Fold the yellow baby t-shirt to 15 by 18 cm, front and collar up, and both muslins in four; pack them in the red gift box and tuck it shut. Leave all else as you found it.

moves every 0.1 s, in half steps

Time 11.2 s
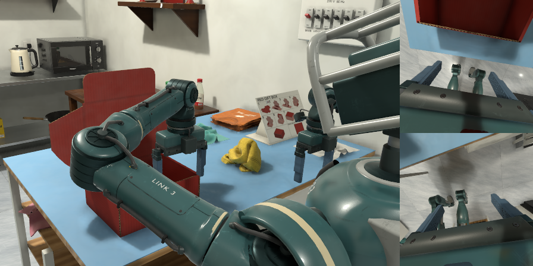C520 R583611477501600499580500560110e656566485 L495605454501600500581500559110e465561385

hold
R500496500 L500496500
R500488500e500488500 L500488500e500488500
R500476500e500474500 L500476500e500476500
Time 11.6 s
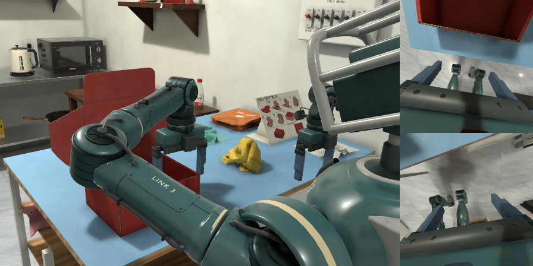C520 R583609478501600499580500560110e656565485 L495603454501600500580500559110e465559385

R500466500e500464500 L500466500e500466500
R500458500e500460500 L500458500e500460500
R500448500e498456499 L500448500e502454501
R500452500e500458500 L500452500e502456501
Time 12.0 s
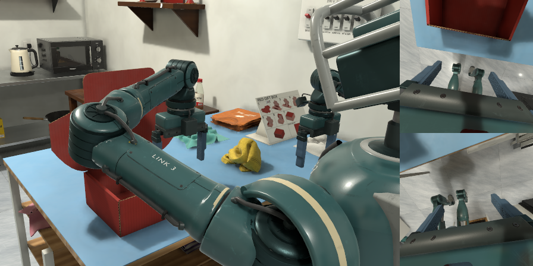C520 R583598477500600499580500560110e656556485 L495593454501600500581500559110e465551385

R500460500e500460500 L500460500e500460500
R500462500e500462500 L500462500e500460500
R500460500e500462500 L500462500e500462500
R500462500e500462500 L500462500e500462500
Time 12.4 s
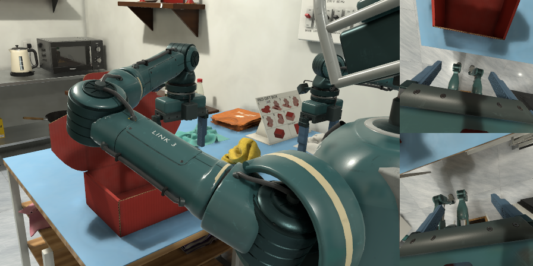C520 R583591477501600499580500560110e656548485 L495585454501600500581500559110e466542385

R500466500e500462500 L500466500e500464500
R500464500e500462500 L500462500e500462500
R500462500e500462500 L500462500e500462500
R500462500e500462500 L500462500e500462500
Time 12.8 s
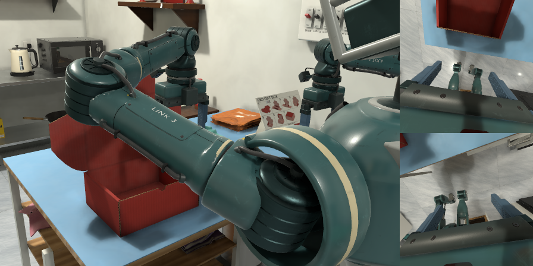C520 R583581477501600499580500560110e656539485 L495576454501600500581500559110e466533385

R500462500e500462500 L500464500e500462500
R500464500e500464500 L500464500e500462500
R500464500e500464500 L500462500e500464500
R500464500e500464500 L500464500e500464500
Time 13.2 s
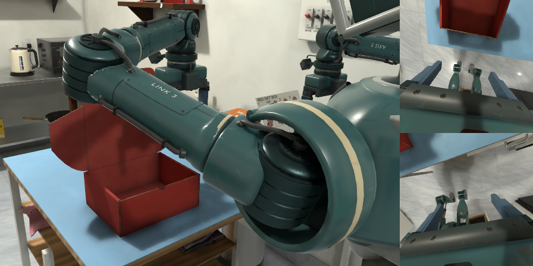C520 R583573477501600499580500560110e656531485 L495567454501600500581500559110e466525385

R500464500e500464500 L500466500e500464500
R500466500e500464500 L500466500e500464500
R500472500e502466501 L500470500e498466499
R500482500e502474501 L500482500e497474501
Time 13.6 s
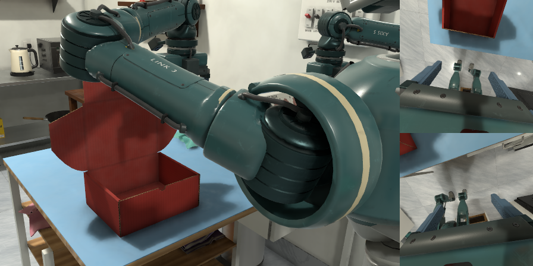C520 R583567477501600499580500560110e656523485 L495561454501600500581500559110e465517385

L500494500
hold
hold
hold
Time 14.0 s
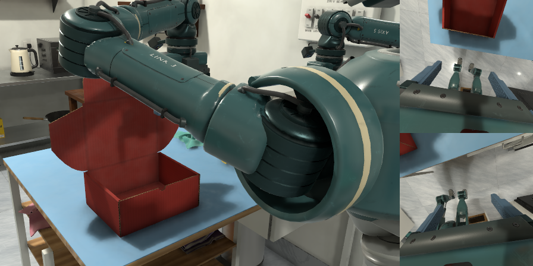C520 R583566477501600499580500560110e656522485 L495560454501600500580500559110e465516385

hold
hold
B501498500
B504494501
B506490501
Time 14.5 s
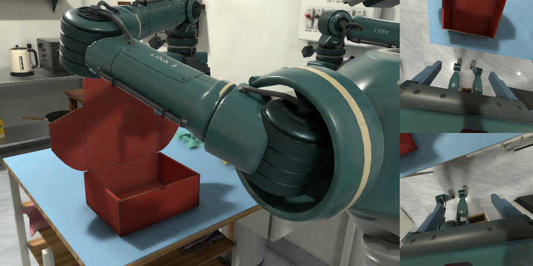C520 R584566478501600499580500560110e657522487 L495560455501600500580499559110e466515386

B508487501
B510483501
B513480502
B515477502
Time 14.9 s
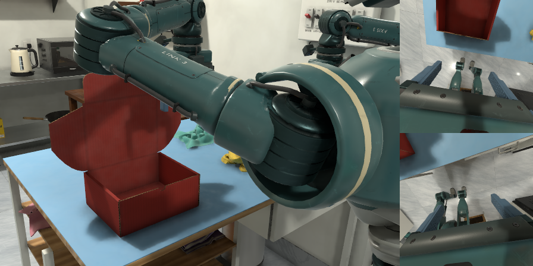C520 R586566485501600499580500560110e659521495 L497560461501600500580499560110e469515394

B516474503
B517471503
B519469503
B520467503
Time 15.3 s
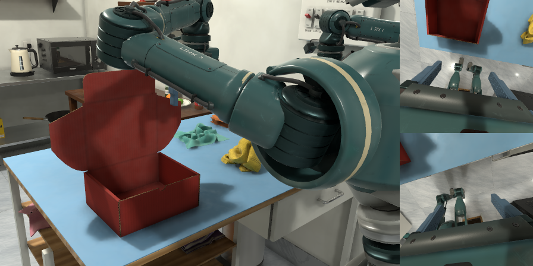C520 R591566500501600499579500561110e664521509 L503560476501600500580500560110e474515407

B521465503
B522464503
B523463503
B523463504
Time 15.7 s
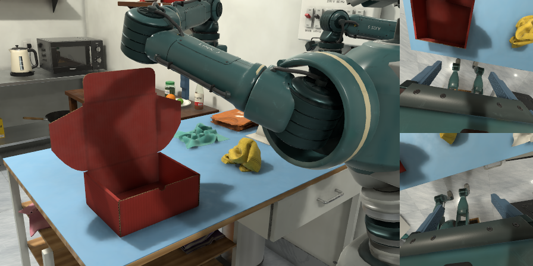C520 R597566518501600499579500562110e670521527 L509560492501600500579500561110e481515423

B523463504
B523463503
B523463503
B522464504
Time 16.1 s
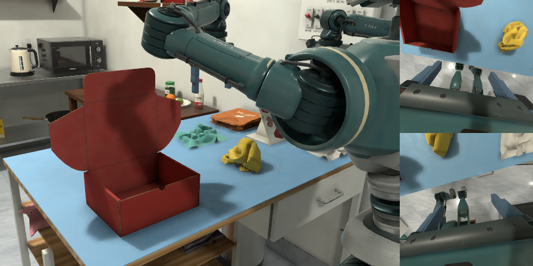C520 R602566536501600499578500563110e675521547 L515560510501600500578500562110e487515440

B521466504
B520467503
B519469502
B517472502
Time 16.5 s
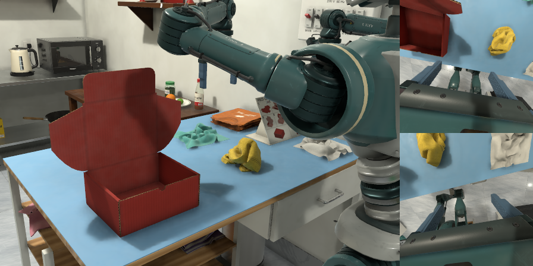C520 R606566551501600499577500563110e680522564 L519560523501600500578500563110e493515455

B516475503
L499500497 B514478503
B512481502
B510484501
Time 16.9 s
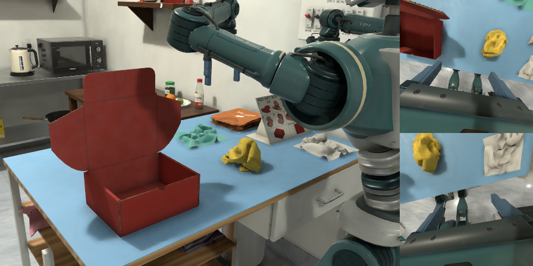C520 R610566564501600499577500564110e683522575 L523560536501600500577500563110e497515466

B508487501
B505491501
B503495500
hold
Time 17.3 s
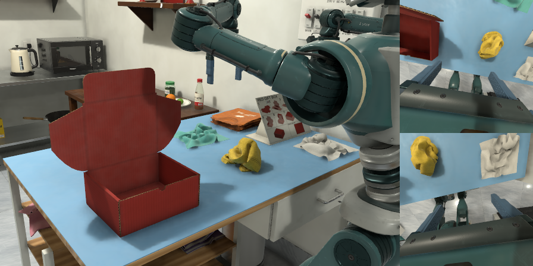C520 R611566568501600499577500564110e684522580 L524560540501600499577500564110e499515470

hold
L508514503500506500460
L519528508500514500460
L530544513500524500460
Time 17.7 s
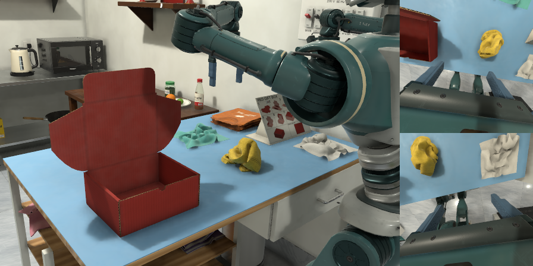C520 R611566568501600499577500564110e684522580 L526562541501600500579500561100e499517471

L538554515500530500460
L541560518500532500463
L541560518500532500500
L541560515502532501500
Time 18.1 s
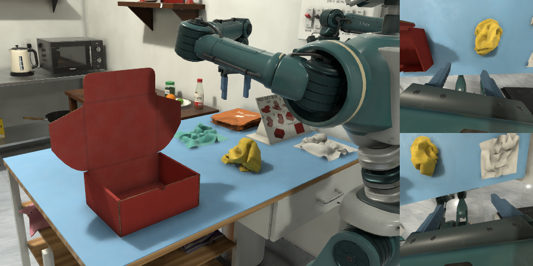C520 R611566568501600499577500564110e684521580 L535576545501600499592500539070e500523478

L541560515502532501500e513522528
L539560517500532500500
L541560518500532500500
L541560518500532500500
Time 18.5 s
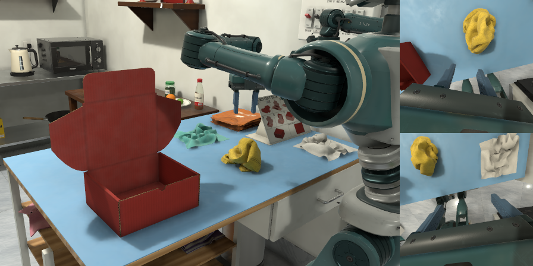C520 R611566568501600499577500564110e684521580 L544590548500600500599500514050e504529485

L538556515500530500500
L530546513502524501500
L522534510502518501500
L512516503500510500500
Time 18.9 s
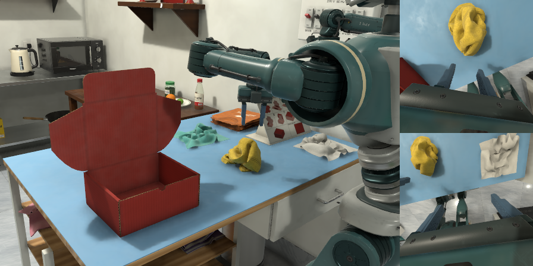C520 R611566568501600499577500564110e684521580 L551600551500600500600500495050e508535490

L504504501
L500500500
hold
L500502500
L500514500
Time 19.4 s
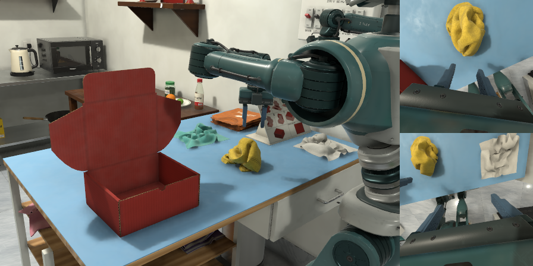C520 R611566568501600499577500564110e684521580 L552601551500600500600500494050e508536490

L498532499
L499552497500502500500e501522503
L498568496e502528501
L498572496500502500500e503532502
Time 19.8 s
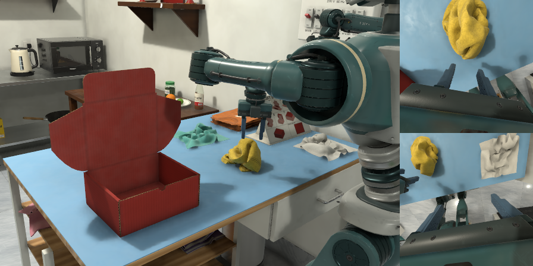C520 R611566568501600499577500564110e684521580 L552614550500600500600500493050e508541491

L499572497500502500500
L499572497500502500500
L501570496
L498556496500502500500
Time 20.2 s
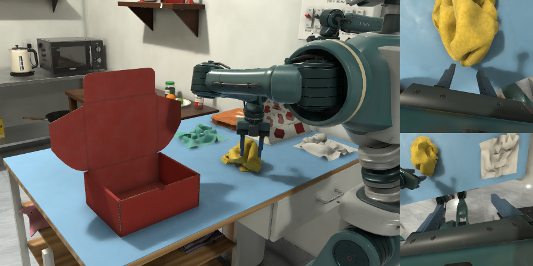C520 R611566568501600499577500564110e684521580 L552629550500600500600500492050e510549491

L498538499
L498520499
hold
L500500500
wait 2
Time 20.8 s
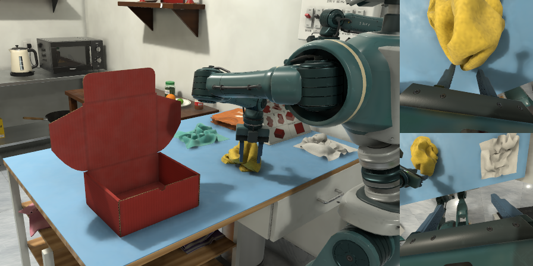C520 R611566568501600499577500564110e684521580 L552633549500600500600500491050e510552491

L500504500
L500510500
L500512500
L500510500
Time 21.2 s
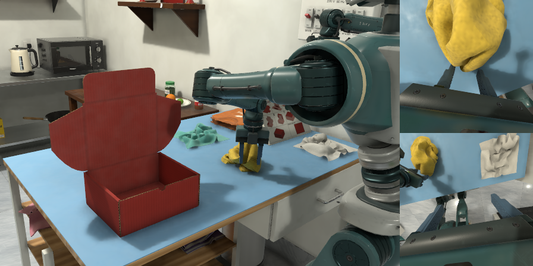C520 R611566568501600499577500564110e684521580 L552635549500600500600500491050e511554491

L501512498
L501512498
L500512500
L499512502
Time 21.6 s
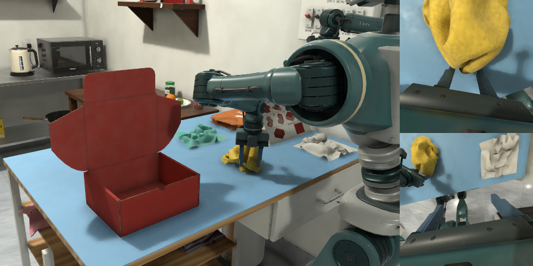C520 R611566568501600499577500564110e684521580 L552637549500600500600500491050e511555491

L500510500
L500510500
L500512500
L500512500
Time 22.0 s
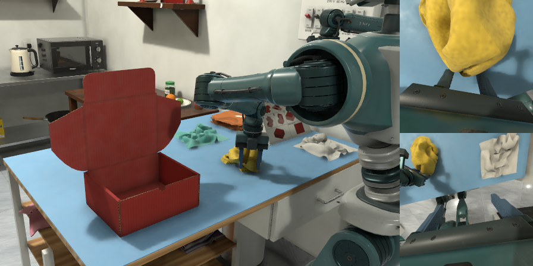C520 R611566568501600499577500564110e684521580 L552640549500600500600500491050e512557491

L501512498
L501512498e502500504
L500510500
L499510502
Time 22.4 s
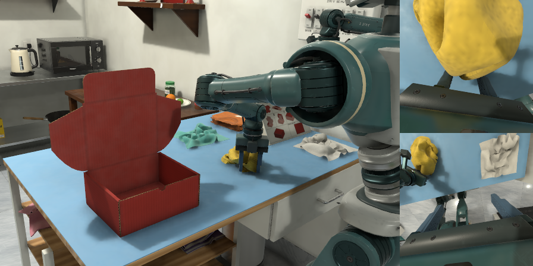C520 R612566568501600499577500564110e684522580 L552642549500600500600500491050e512557492

L500510500
hold
L500500500
hold
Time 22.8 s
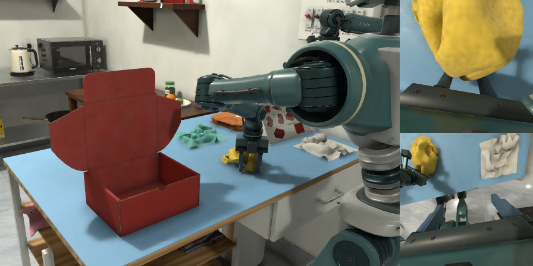C520 R611566568501600499577500564110e684522580 L552643549500600500600500491050e512558492

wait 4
L500502500500500500490
L500502500500500500490
L498502499500500500490
L498502499500500500490
